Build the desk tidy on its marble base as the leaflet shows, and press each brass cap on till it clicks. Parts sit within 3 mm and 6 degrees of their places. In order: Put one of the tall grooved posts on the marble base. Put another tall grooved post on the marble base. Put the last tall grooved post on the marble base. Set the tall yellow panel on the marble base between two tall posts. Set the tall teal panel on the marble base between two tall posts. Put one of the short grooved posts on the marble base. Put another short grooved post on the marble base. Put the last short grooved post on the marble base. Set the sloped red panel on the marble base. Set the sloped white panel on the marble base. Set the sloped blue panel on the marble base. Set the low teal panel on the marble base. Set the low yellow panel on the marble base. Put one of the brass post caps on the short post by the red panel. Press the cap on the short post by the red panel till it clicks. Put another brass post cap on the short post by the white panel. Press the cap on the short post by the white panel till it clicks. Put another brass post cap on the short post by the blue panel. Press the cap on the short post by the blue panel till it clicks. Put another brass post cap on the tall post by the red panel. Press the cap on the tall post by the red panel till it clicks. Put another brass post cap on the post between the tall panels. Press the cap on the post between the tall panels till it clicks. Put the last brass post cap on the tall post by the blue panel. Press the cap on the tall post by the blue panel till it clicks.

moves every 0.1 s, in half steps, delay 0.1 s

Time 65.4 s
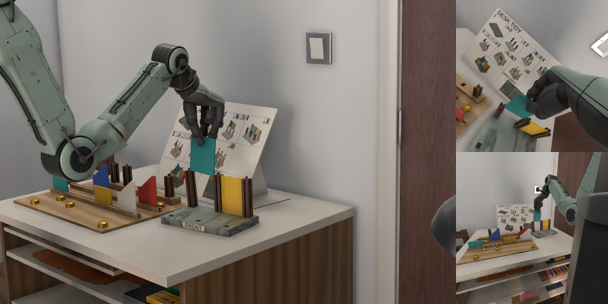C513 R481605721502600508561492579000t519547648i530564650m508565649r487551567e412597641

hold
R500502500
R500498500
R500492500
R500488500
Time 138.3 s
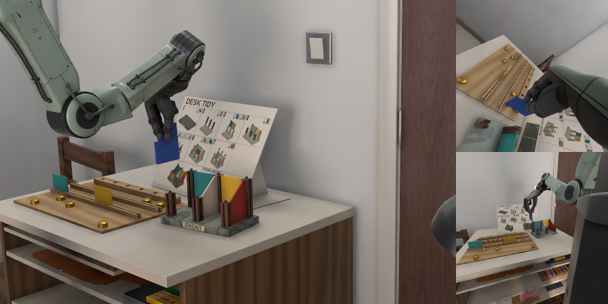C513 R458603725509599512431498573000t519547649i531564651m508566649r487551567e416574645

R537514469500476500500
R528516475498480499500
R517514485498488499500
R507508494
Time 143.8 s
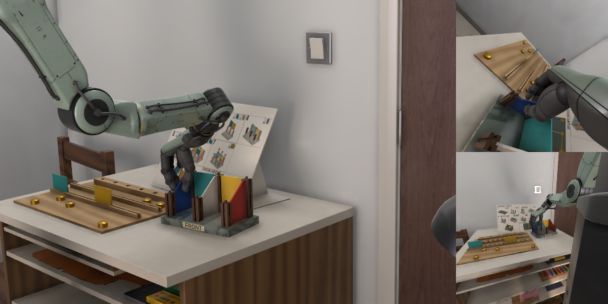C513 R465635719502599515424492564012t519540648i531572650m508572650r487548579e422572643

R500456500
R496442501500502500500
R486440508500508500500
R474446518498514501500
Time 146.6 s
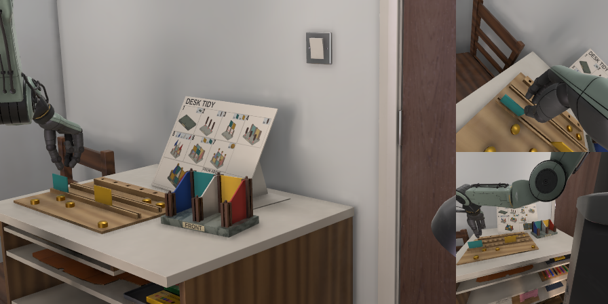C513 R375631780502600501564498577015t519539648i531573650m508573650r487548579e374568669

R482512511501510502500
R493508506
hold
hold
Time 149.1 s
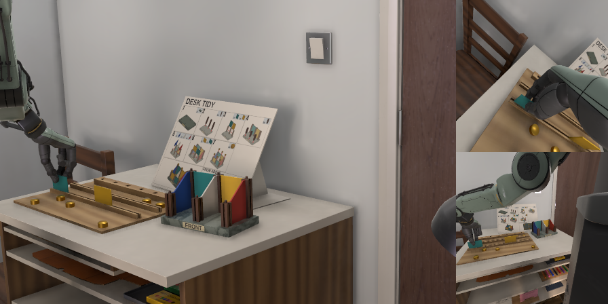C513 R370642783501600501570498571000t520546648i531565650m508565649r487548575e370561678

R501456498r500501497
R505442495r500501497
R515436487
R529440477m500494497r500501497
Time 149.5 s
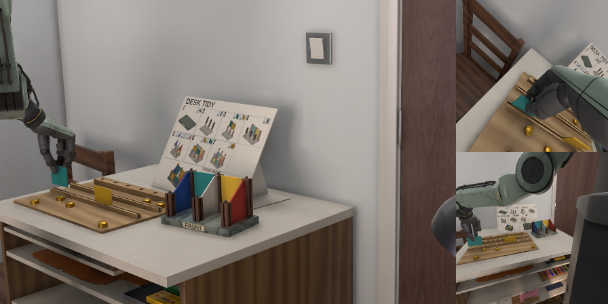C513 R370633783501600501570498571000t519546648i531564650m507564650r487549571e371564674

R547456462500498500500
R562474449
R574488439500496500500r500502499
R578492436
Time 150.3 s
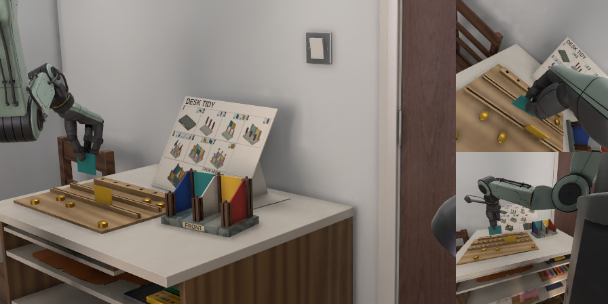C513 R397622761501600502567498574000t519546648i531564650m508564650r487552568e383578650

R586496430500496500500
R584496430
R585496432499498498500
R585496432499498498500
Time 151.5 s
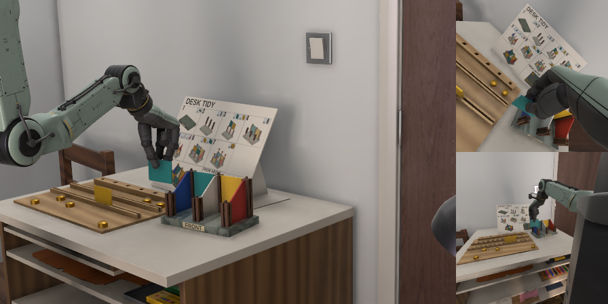C513 R454618715501600502561498579000t519546648i531564650m508564650r487552568e389583621

R579496436499496498500
R581496435
R578500438498498499500
R569506443498498499500
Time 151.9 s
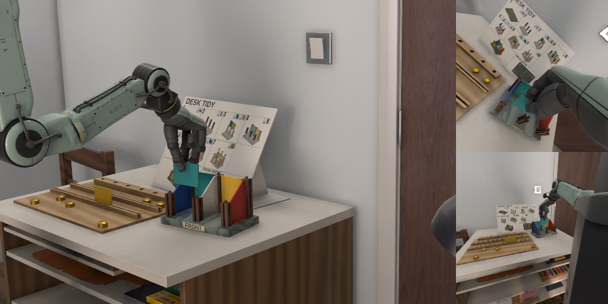C513 R472617701501600503559497581000t519546648i531563650m508564650r487552568e392583621

R552514456
R537518471
R518518484
R505514495
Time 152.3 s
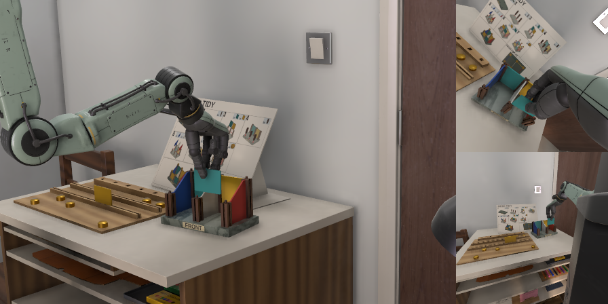C513 R484620691501600502558498581000t519546648i531563650m508564650r487552568e397583622

R500508500
hold
R500500500500498500500t503514495i498493497
hold
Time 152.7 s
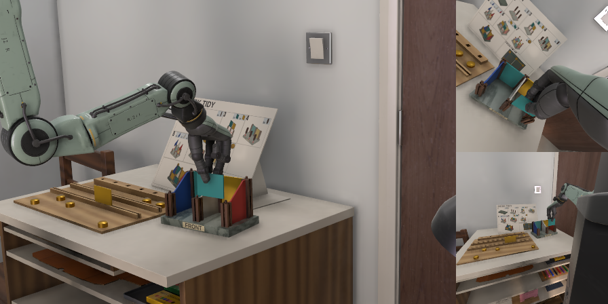C513 R485622690502600502558498581000t519546648i531563650m508564650r487552568e397583622

hold
R501504502501504498500
R499506502501506496500
R497512503501506498500
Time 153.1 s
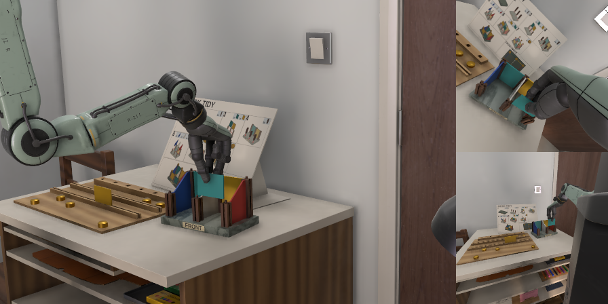C513 R485622690502600502558497581000t520546648i531564650m508564650r487552568e396583622

R499516502501504498500
R500514500
R500510500
hold
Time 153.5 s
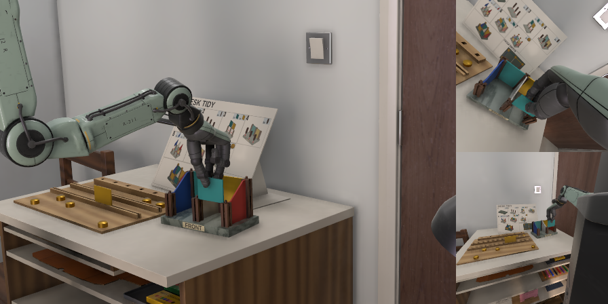C513 R485625691504600502561496579000t520546648i531564650m508564650r487552568e394583621

hold
hold
R500508500
R500520500
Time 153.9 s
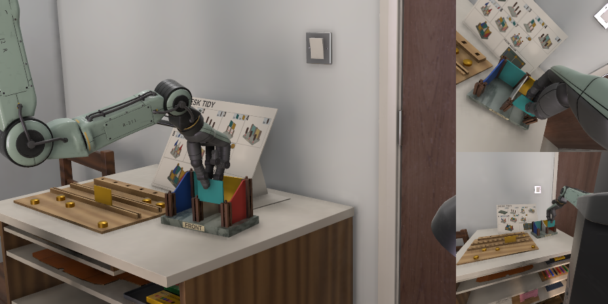C513 R485626691504600502561496579000t520546648i531564650m508564650r487552568e394583621

R500534500500498500500
R499546498
R501548498502498499500
R500542500
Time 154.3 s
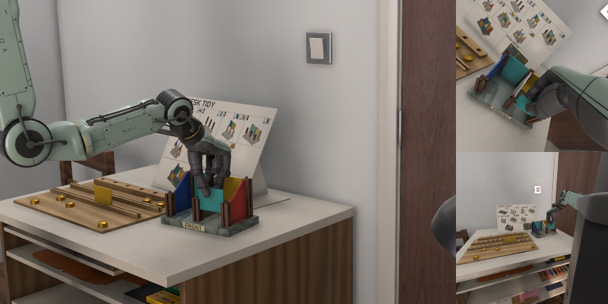C513 R485633691504600502560496580000t520546648i531564650m508564650r487552568e394583621

R500528500
R500514500499498498500t501510497i499494498m500495498
Rt500503499i500498499m500498499
R498500501500500500500t500499500i500501500m500501500
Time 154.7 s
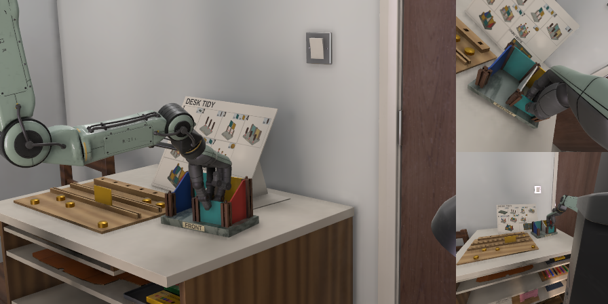C513 R485639691504600503559495581000t519546648i531564650m508564650r487552568e393583620

hold
Ri499501500m500501500
Rt500499500i500501500m500501500
Rt500497500i500503500m500503500
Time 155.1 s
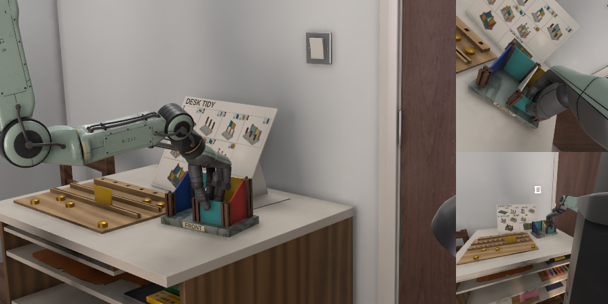C513 R485639691504600503559495581002t519544648i531566650m508566650r487552568e393583620

Rt500494500i500507500m500506500r500499503
Rt500495500i500506500r500499506
Rt500498500r500499506
Rt500501500i500501500r500499507
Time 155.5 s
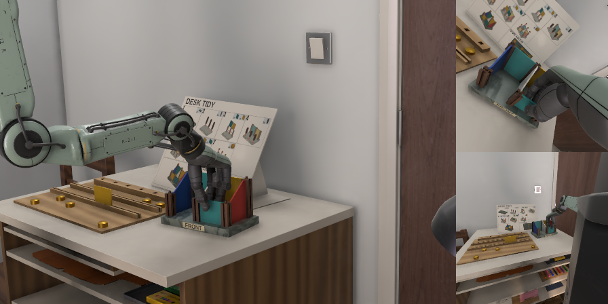C513 R485639691504600503559495581012t519539648i531571650m508571650r487551570e393583620

Rr500498505
Rr500498505
hold
hold
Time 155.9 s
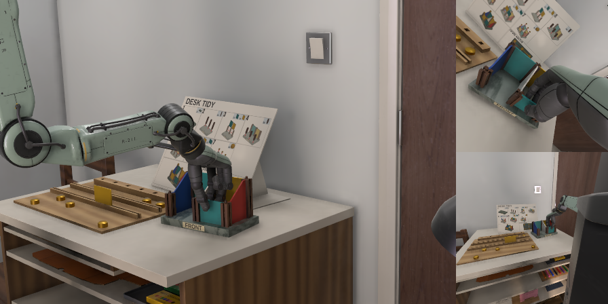C513 R485639691504600503559495581013t519540648i531572650m508572650r487549578e393583620

R500492500t500499500i500501500m500501500
R500480500
R500460500
R498444501
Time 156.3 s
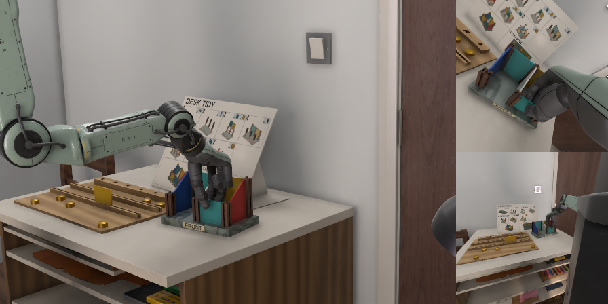C513 R485637691505600503559495581014t519540648i531573650m508573650r487548579e393583620

R490440507
R476446517500502500500
R458462529
R443480539499504502500
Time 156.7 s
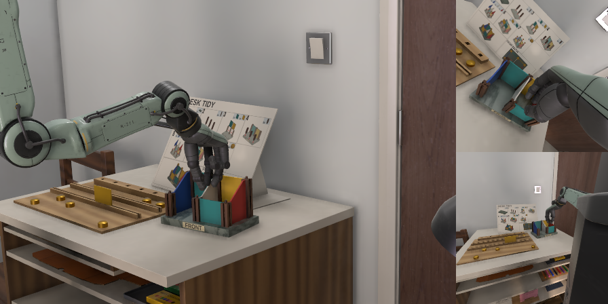C513 R482625693505600503560494580014t519539648i531573650m508573650r487548579e393583620

R431496549
R422506555501504502500
R417512559501504502500
R414512562501504502500
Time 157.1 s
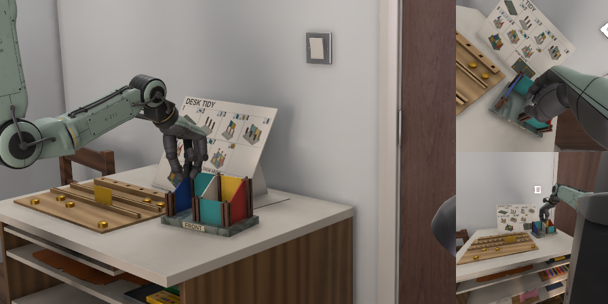C513 R468623703504600502562496578014t519539648i531573650m508573650r487548579e388583618

R415514559501504502500
R418512556501504502500
R417512559501504502500
R414512562501504502500
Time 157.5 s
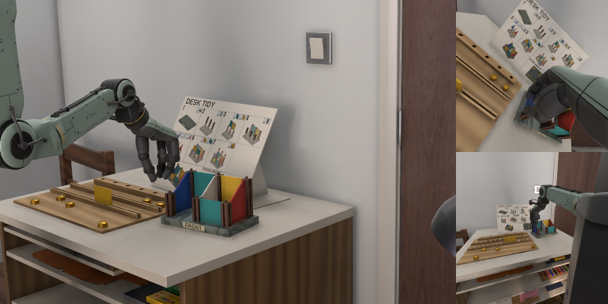C513 R449626716504600502565496576014t519539648i531573650m508573650r487548579e386584617

R415512559501504502500
R418512556501504502500
R417512559501504504500
R416512561501504504500
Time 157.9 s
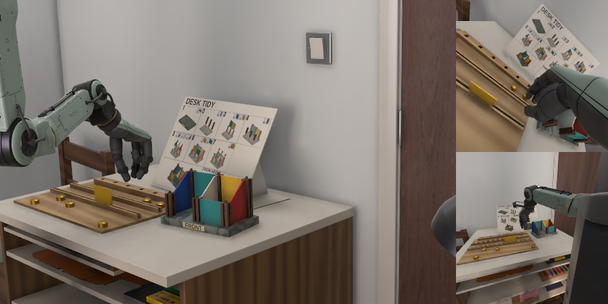C513 R430629729503600501567497574014t519539648i531573650m508573650r487548579e386583621

R422512553501504502500
R434512546
R450514535501502502500
R465514524
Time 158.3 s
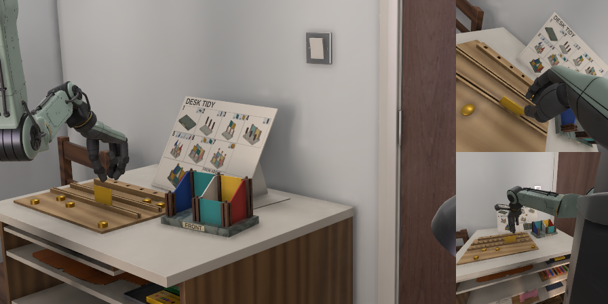C513 R413632741502600502570497572014t519539648i531573650m508573650r487548579e386583630

R481510514
R495508504
R500504500
hold
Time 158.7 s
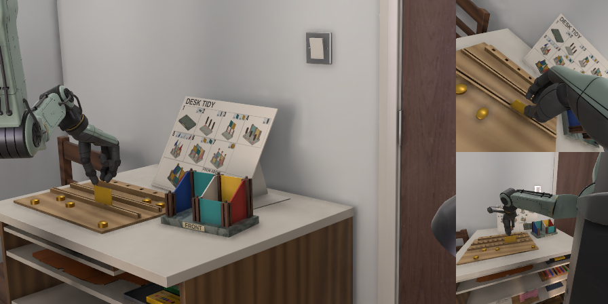C513 R408634744502600502570498571014t519539648i531573650m508573650r487548579e385582633

hold
hold
hold
R502508499
R501518498498500501500
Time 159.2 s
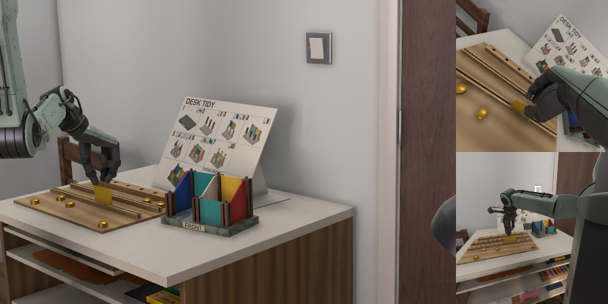C513 R408634744501600502570498571014t519539648i531573650m508573650r487548579e385582633

R501528498
R500532500t500501500i500498500m500498500
R500526500t500504500i500494500m500495500
R500516500m500495500
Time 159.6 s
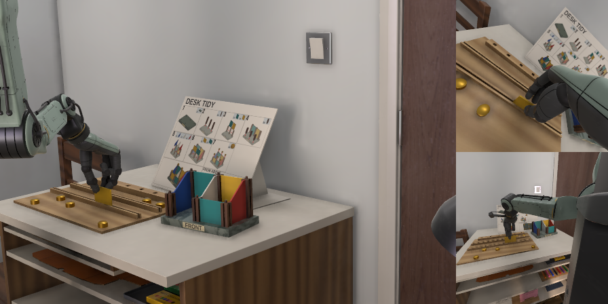C513 R408641744501600501570499571013t519540648i531572650m508572650r487548579e385582633

Rt500504500i500494500m500495500
R500502500t500504500i500494500m500495500
R500500500i500494500m500495500
Rt500502500i500498499m500495499
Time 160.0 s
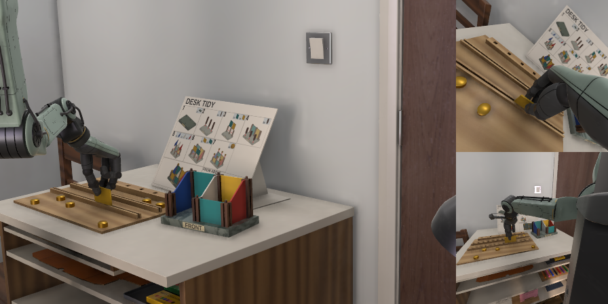C513 R408642744501600501570499571002t519544649i531565651m508566650r487548579e385582633

Rt501505498i499497498m500498498
Rt502511496i498495497m499497497r500500497
Rt502516494i498492497m499495497r500500496
Rt502514495
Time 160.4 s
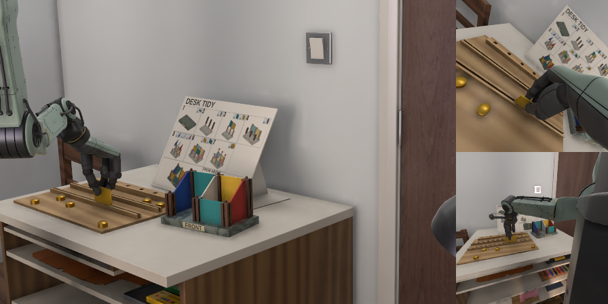C513 R408642744501600501570499571000t519545648i531564650m508564649r487548578e385582633

R500498500r500500497
R500490500r500500497
R500480500r500500497
R499460498r500501497
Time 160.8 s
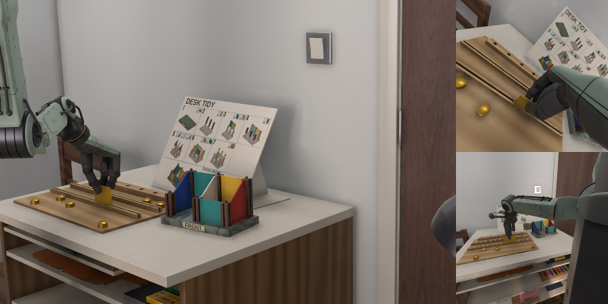C513 R408641744501600501570498571000t519546648i531564650m508564649r487548574e385582633

R501444498t501513496r500501497
R510434493
R523434485500498500500r500501497
R540442472500496500500
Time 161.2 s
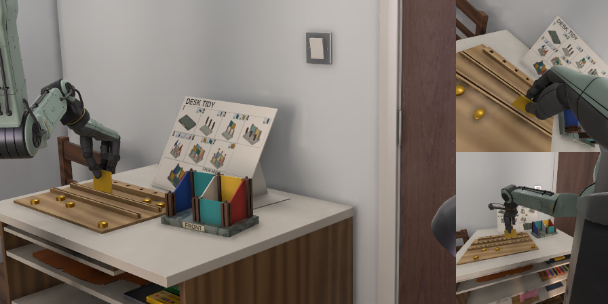C513 R410628743501600501570498572000t519546648i531564650m508565650r487549570e386582632

R556450461498496501500
R567462452498494501500r499502499
R575470448500494500500
R580476444500494500500
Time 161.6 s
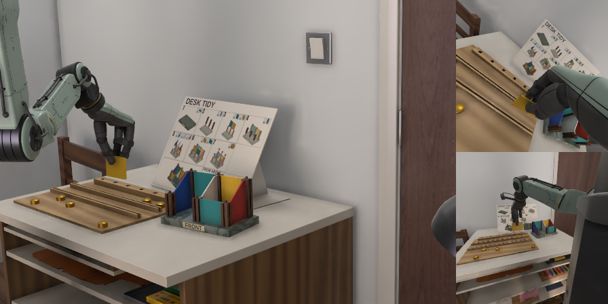C513 R423618734501600501567499574000t519546648i531564650m508565650r486551568e387583628

R582480444499494498500
R582490444498494499500
R580498444498494499500
R582508444499494498500
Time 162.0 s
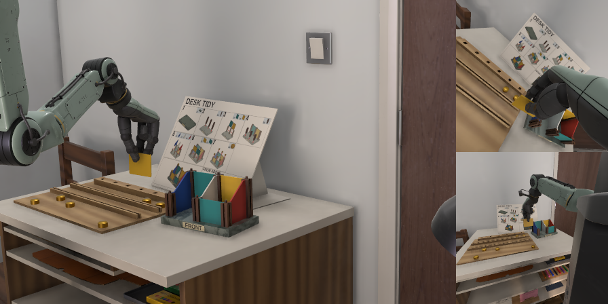C513 R441615722501600501563499578000t519546648i531564650m508565650r486552568e388583622

R583516441500494500500
R580518444500494500500
R571518451499494498500
R556518461
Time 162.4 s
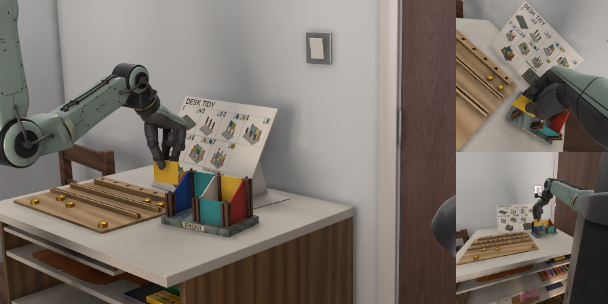C513 R458618709500600501559499581000t519546648i531564650m508565650r486552568e388583620

R542516471499498498500
R524514483
R510510493
R503506497
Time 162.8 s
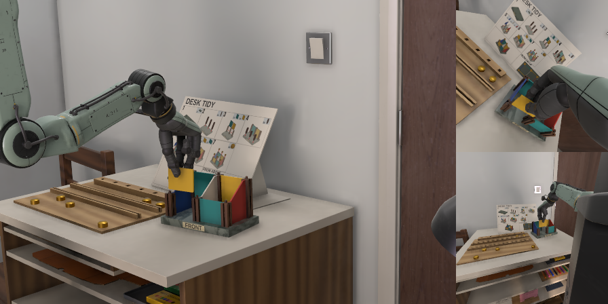C513 R466621704501600501558498582000t519546648i531564650m508565650r486552568e390583620

hold
hold
hold
hold
R500502500503504497500
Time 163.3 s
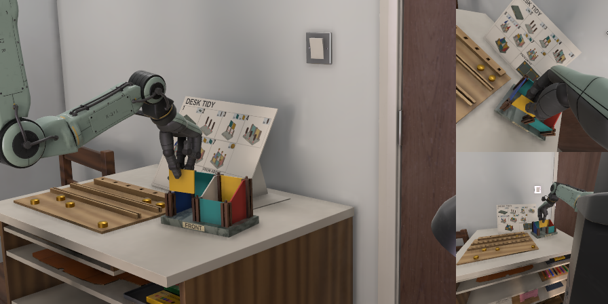C513 R467622704501600501558498582000t519546648i531564650m508565650r486552568e389583620

R501506502507506494500
R500512500507506496500
R500514500505504496500
R500514500
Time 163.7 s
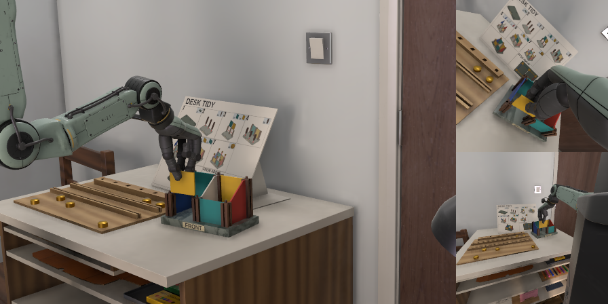C513 R467624704504600505561493579000t519546648i531564650m508565650r486552568e387583618

R500512500
R500506500
hold
hold
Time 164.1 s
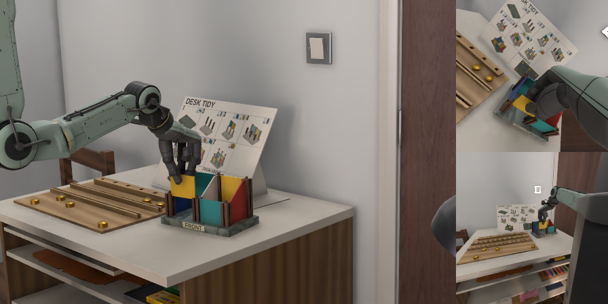C513 R467626704505600506561493579000t519546648i531564650m508565650r486552568e386584617

R500508500
R500520500
R500534500
R500544500
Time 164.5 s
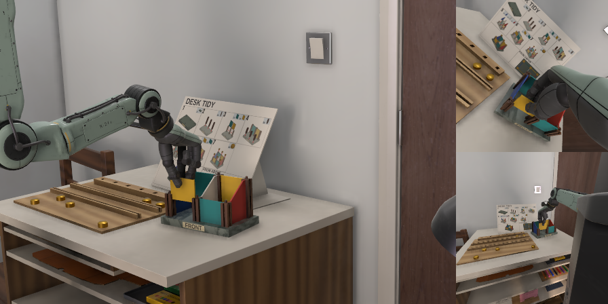C513 R467629704505600505561493579000t519546648i531564650m508565650r486552568e386584617

R499548498
R499542498
R500528500
R500514500t501510497i499495498m500495498
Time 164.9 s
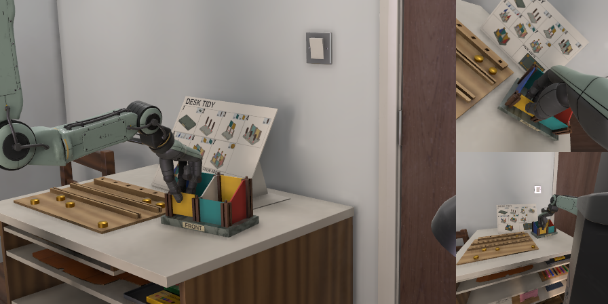C513 R467638704505600505561493579000t519546648i531564650m508565650r486552568e386584616

R500504500500502500500t500503499i499498499m500498499
Rt500499500i500501500m500501500
hold
Rt500499500i500501500m500501500
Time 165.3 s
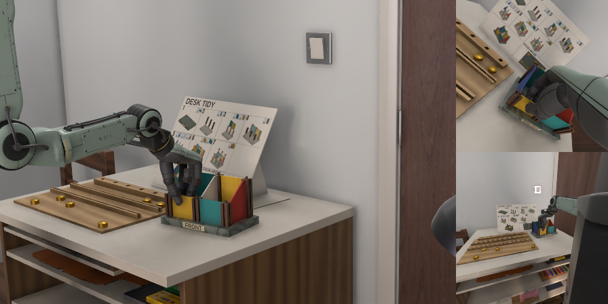C513 R467639704505600505562493578001t519544648i531565650m508566650r486552568e386584616

Ri500501500m500501500
Rt500497500i500503500m500503500
Rt500496500i500504500m500504500
Ri500505500m500505500r500499502
Ri500504500r500498506
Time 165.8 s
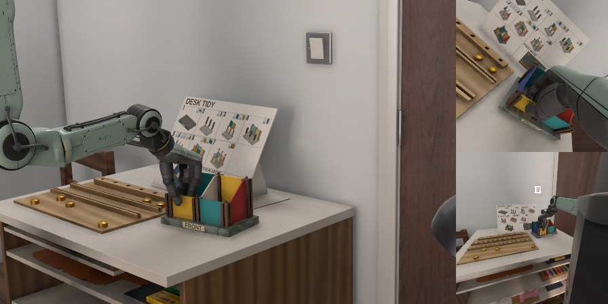C513 R467639704505600505562493578007t519542648i531568650m508569650r486552568e385584616

Rt501500500i500503500
Rr501499507
Rr501499506
Rr501499505
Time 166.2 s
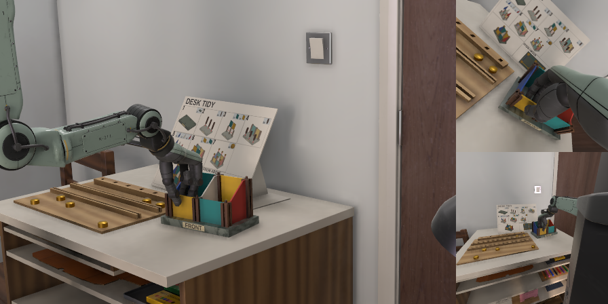C513 R467639704505600505562493578012t519540648i531572650m508572650r486550574e385584616

Rr500499503
R500498500t500498500i500502500m500502500
R500490500t500494500i500506500m500506500
R500476500t500491500i500508500m500508500
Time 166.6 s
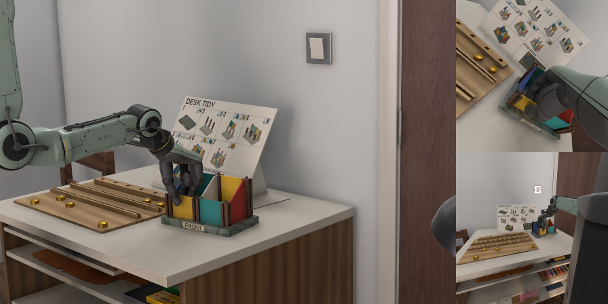C513 R467639704505600505562493578013t519540648i531572650m508572650r487549579e385584616

R500456500
R497444503501498502500
R484440509
R468448518498496501500
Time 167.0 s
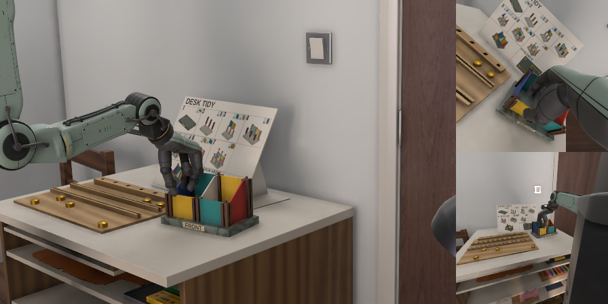C513 R466631704505600506561493579029t519532648i531580650m508580650r487549579e386584617

R447468527498494501500
R429490537498492501500
R414508543499490502500
R407516547499490502500
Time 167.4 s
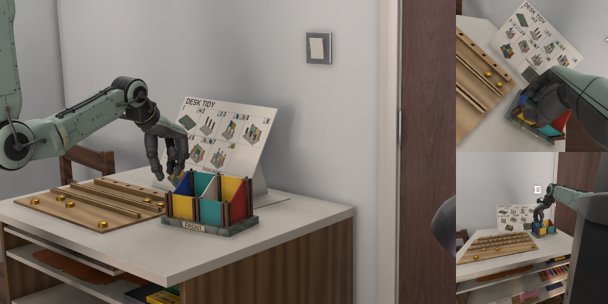C513 R455623710504600505558494581030t519531648i531580650m508580650r487549579e384584615

R404520550499490502500
R404520550501490502500
R404520550501490502500
R405518548499490502500
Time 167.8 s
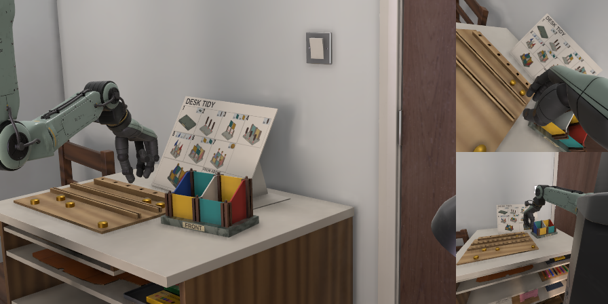C513 R435627720503600504552495585030t519531648i531580650m508580650r487549579e384584614

R409518547499490502500
R412516548501490502500
R409518547501490502500
R407518547499490504500
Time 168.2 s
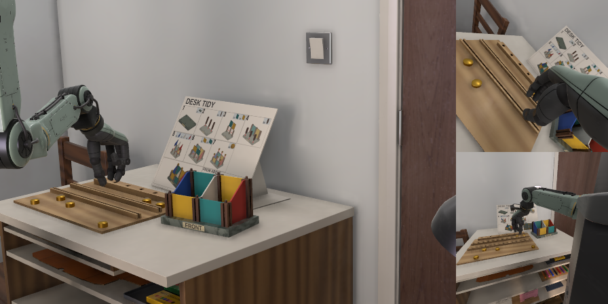C513 R414631731503600503545496589030t519531648i531580650m508580650r487549579e385584617

R406518550499490504500
R406518550499490502500
R404518550499490502500
R404518550499490502500
